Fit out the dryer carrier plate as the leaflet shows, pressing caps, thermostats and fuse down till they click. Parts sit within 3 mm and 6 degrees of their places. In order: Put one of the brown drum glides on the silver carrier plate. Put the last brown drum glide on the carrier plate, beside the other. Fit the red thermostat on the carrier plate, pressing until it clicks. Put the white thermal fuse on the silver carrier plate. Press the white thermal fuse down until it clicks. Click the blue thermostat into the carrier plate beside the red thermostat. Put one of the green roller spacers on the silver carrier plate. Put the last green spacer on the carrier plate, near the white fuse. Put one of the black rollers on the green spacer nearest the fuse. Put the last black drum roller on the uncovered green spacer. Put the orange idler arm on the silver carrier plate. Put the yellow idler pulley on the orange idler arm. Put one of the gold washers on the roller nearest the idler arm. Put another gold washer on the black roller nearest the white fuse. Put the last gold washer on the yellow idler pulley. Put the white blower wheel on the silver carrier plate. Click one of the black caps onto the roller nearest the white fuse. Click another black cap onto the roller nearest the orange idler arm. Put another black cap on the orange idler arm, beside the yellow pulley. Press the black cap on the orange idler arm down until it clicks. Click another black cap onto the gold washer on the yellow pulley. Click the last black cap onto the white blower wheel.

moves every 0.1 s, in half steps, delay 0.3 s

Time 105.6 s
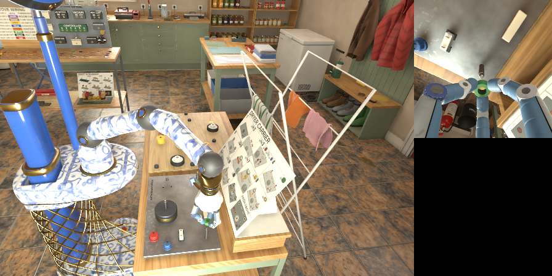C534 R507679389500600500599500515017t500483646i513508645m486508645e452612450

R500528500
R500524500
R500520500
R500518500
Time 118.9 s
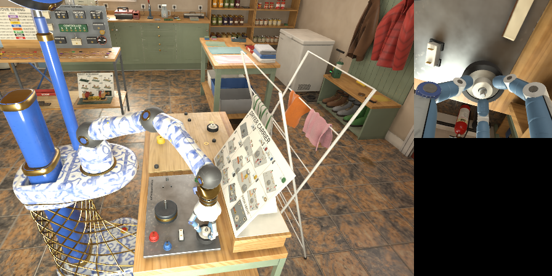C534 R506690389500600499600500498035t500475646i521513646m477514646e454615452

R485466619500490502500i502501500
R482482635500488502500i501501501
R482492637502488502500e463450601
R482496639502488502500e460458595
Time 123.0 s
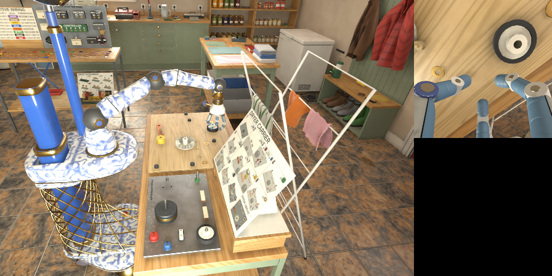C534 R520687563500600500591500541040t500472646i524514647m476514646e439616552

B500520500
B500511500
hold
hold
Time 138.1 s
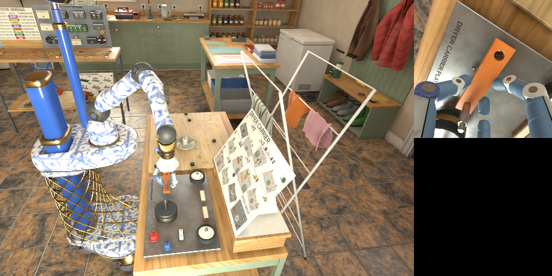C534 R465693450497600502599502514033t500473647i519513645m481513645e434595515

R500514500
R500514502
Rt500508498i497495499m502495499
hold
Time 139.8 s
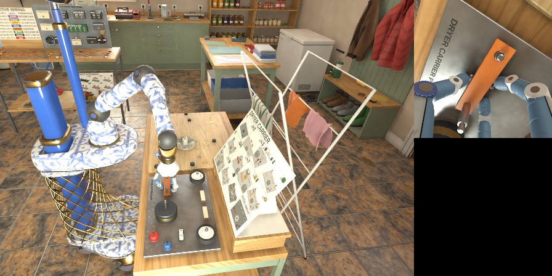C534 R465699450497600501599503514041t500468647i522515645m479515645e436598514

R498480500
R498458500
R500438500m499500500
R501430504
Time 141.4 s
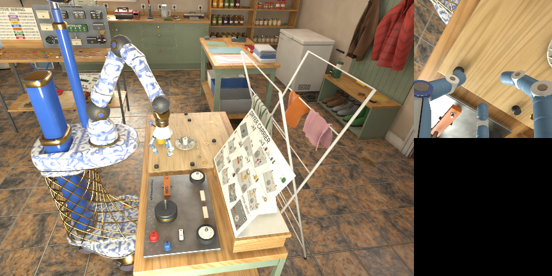C534 R454685499500600500596500529057t500464647i532518647m468518646e406574541

R470508625502490500500e449490514
R472506609502490500500e462494510
R481504578502492500500e475496506
R488502549e487498504
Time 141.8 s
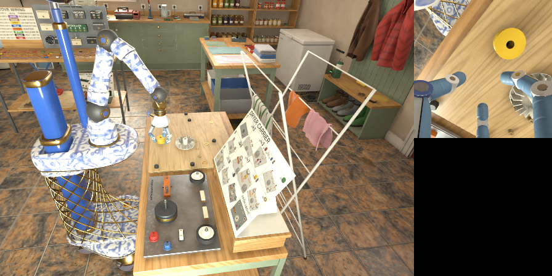C534 R447686528500600499593500537057t500464647i532518647m468518646e391569546

R496500524e496500501
Re498500500
hold
hold
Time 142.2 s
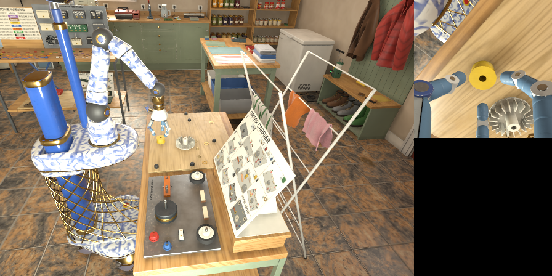C534 R444687543500600499591500541057t500464647i532518647m468518646e385569548

R500510498
R499524496
R499536496
R499542496
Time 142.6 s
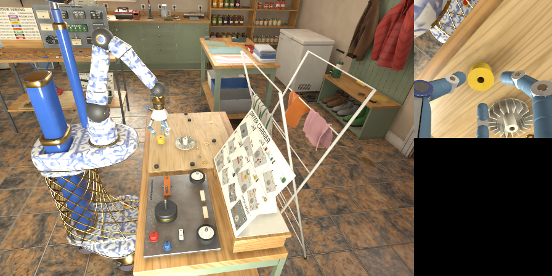C534 R444687543500600500591500541057t500464647i532518647m468518646e385569548

R498536498
R498526498t500503500i497498500m502499500
R498512498t500509500i493496500m507496500
Rt500503499i496498499m504498499
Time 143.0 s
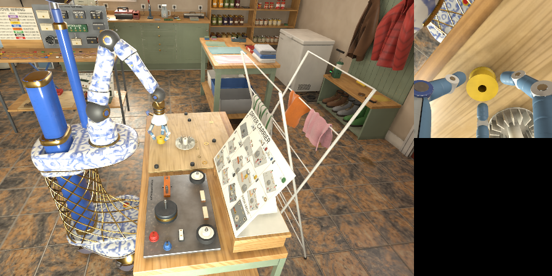C534 R444695542499600500591501541057t500464647i532518647m468518646e390571553

R500500500t500511496i485492495m515492495
Rt500503500i497498500m502499500
Rt500500501i502501501m498501501
Rt500507498i490494496m510494497
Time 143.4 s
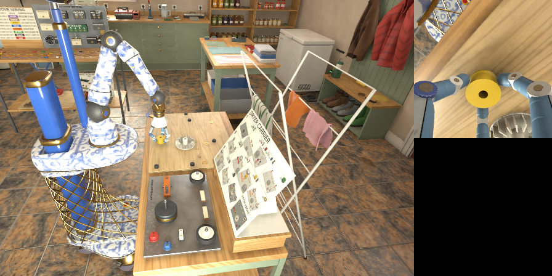C534 R444698542500600500591500541046t500469646i527516646m473515646e393572554

Rt500518492i476486488m524487488
R500498500t500525488i468482481m531482482
R500482498t500523489i471483483m529484483
R503466492
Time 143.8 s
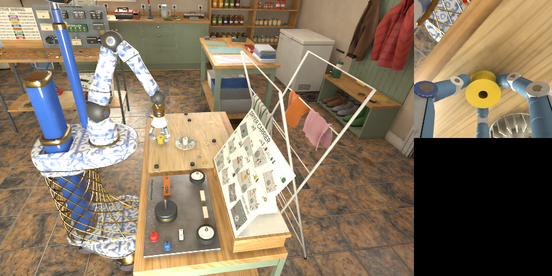C534 R444698542500600500591500541042t500471646i525514646m475514646e393572554

R510454463t500522490
R516448428500502500500e485484457
R522456400500504500500
R525470384
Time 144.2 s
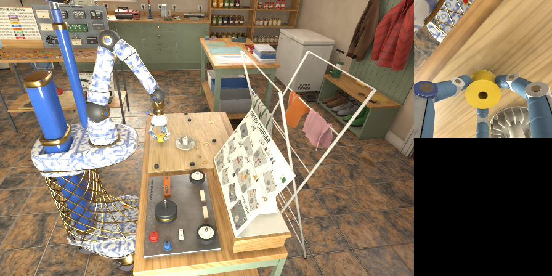C534 R444693541500600500591500541039t500473645i523514645m476513645e390571552

R528482377498504500500
R530486375498504500500
R530490375498504500500
R528492375498504500500e574526484
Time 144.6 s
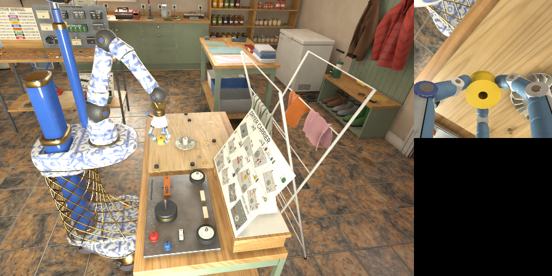C534 R448685519500600501592500539039t500473645i523514645m476513645e390569543

R529492373498504500500e577530474
R529492373498504500500e575532461
R529494373498504498500e571536451
R528494375498504498500
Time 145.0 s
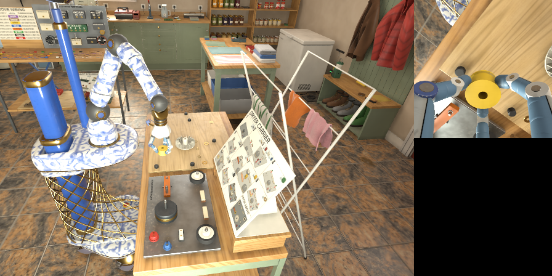C534 R454683493500600501593500537039t500473645i523514645m476513645e403572539

R529492373
R528492375498504498500
R524494386498504498500
R520494404m529485484e536542439
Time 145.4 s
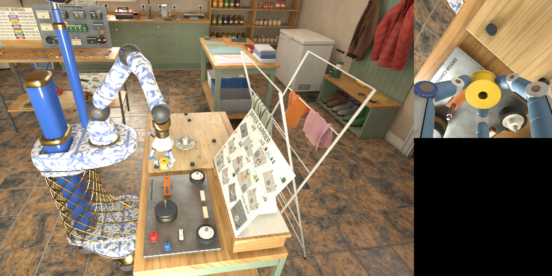C534 R459681466499600501594500534039t500473645i523514645m476513645e419580529

R515496432498502498500
R511498457
R505498481
hold
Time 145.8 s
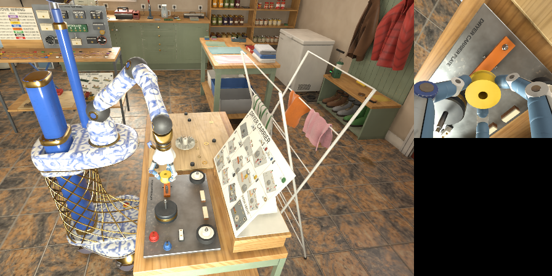C534 R463680444499600501595500533039t500473645i523514645m476513645e428589514

hold
R500500500498500500500
hold
hold
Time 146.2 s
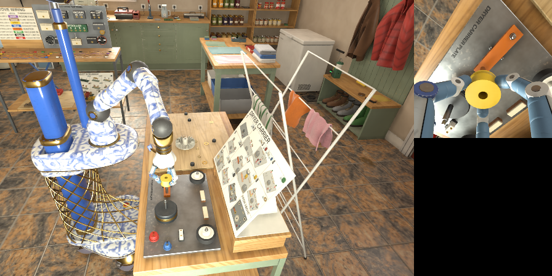C534 R464680440500600500595500532039t500473645i523514645m476514645e430592510

R498512502
R496524501498500502500
R498526502
R500522500
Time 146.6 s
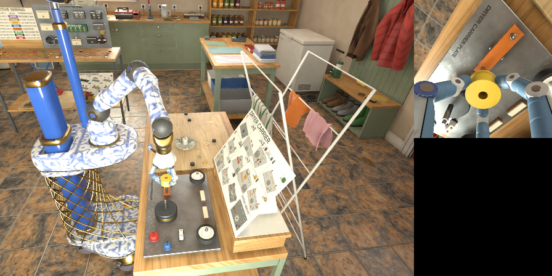C534 R464680440500600500595500532039t500473645i523514645m476514645e430592510

R500520500
R498516500
R500510500
hold
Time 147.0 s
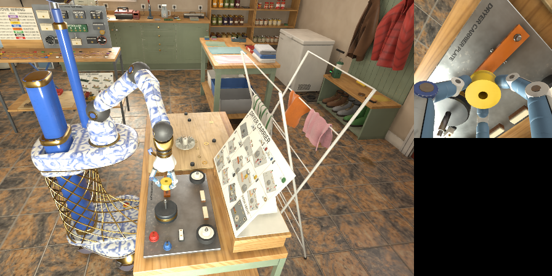C534 R464685440499600499595501532039t500473645i523514645m476514645e431593510

R500500500
hold
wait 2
R500514500
R502530500
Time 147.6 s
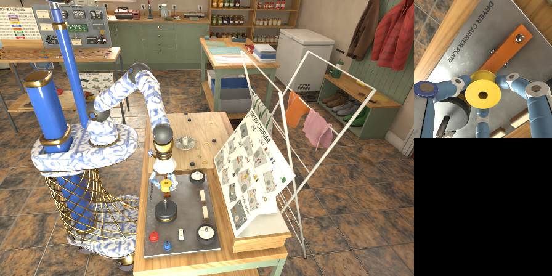C534 R464687440499600499595501532039t500473645i524514645m476514645e432594510

R502536500
R500528500t500517493i479486489m522489490
R500514502t500506498i492495497m508496497
R500504500t500499500i500501500m499500500
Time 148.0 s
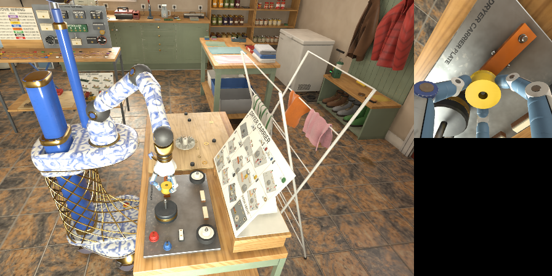C534 R464691440499600499595501532039t500473645i524514645m476514645e432595509

Rt500499500i501501500m499500500
Rt500498500i501501500m499501500
Rt500498500i501501500m499501500
Rt500497500i502501500m497502500
Ri502501500
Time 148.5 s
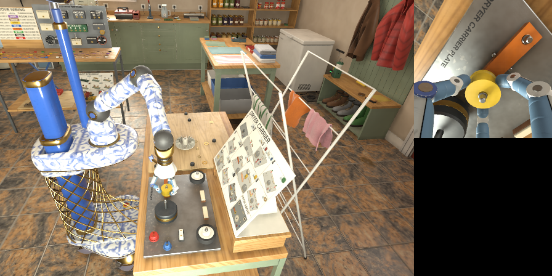C534 R464694440500600499595501532045t500470646i526515646m474515646e433597509

Rt500499500i502501500
Rt500498500i502501500m498501500
R500496500t500498501i502501501
R500482500i502501501m499501501
R500466500t500498501m499501501e494490509
R500458500
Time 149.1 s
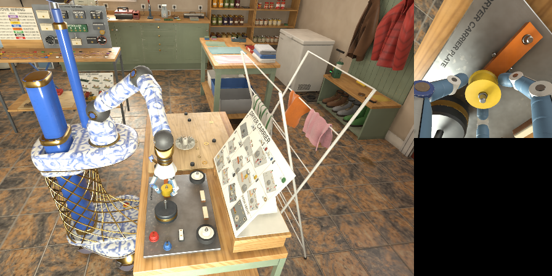C534 R464694440499600499595501532051t500467646i528517646m471517646e433597509

R500464502i501500500
R500480500
R500492500
hold
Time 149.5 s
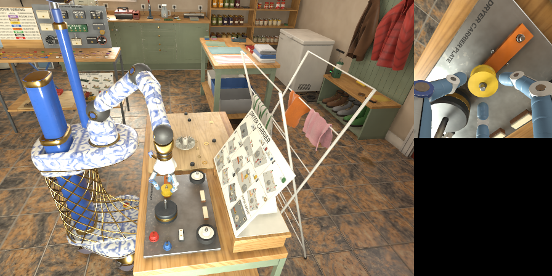C534 R464687440500600498595501532054t500465647i530517647m469518647e432595510

hold
Rt500497501i502501501m498501501
Rt500486503i512507503m488507503
Rt500470503i526515503m474515503
Rt500464501i534520500m466520500
Rt500470498i530518497m470517497
